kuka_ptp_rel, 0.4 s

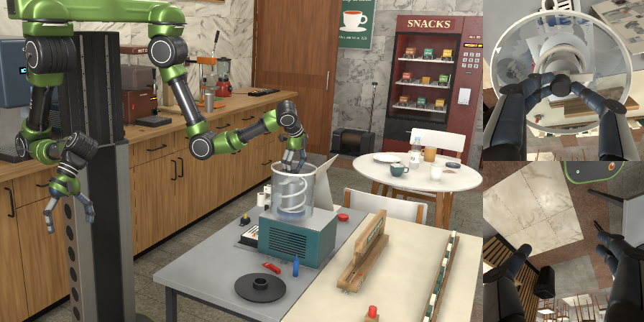R joints -3 -36 143 -41 -98 -91, 268 -284 1032, 18 0 -98, 3 100 1, 100, tips 0 -59 145, 12 58 147, -12 58 146. L joints 28 18 104 -32 -98 -133, 489 502 1089, -1 -4 -100, 5 100 -4, 24, tips 0 19 143, 12 -21 146, -12 -22 146. Torso joints 773. Base. Camera 1526 -826 1623, -68 68 -29, 70 71 3

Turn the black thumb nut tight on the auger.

R: PTP_REL {A1 -0.05, A2 -0.08, A3 0.06, A4 -0.01, A5 0.01, A6 0.07}
R: GRIP(100.0)
L: PTP_REL {A1 0.64, A2 -0.94, A3 1.35, A4 3.82, A5 3.04, A6 -6.40}
L: GRIP(8.5)
